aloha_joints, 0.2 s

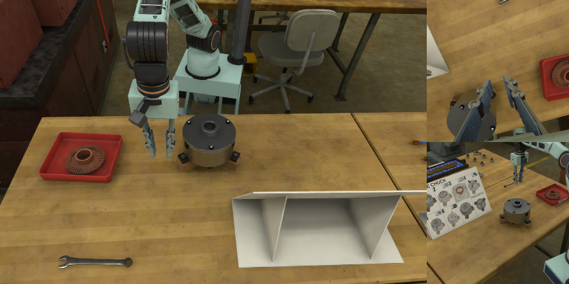R joints 19 41 39 57 -25 89 3, 624 1 1049, 0 0 -100, 17 -98 0, 28. Torso joints 273. Base. Camera 1079 175 1583, -68 -7 -73, -16 99 6
[0.333, 0.718, 0.686, 0.991, -0.431, 1.558, 0.050, 0.20, 0.273, 0.000, 0.000, 0.000]

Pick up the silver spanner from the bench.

[0.283, 0.869, 0.720, 0.792, -0.529, 1.614, -0.408, 0.20, 0.273, 0.000, 0.000, 0.000]
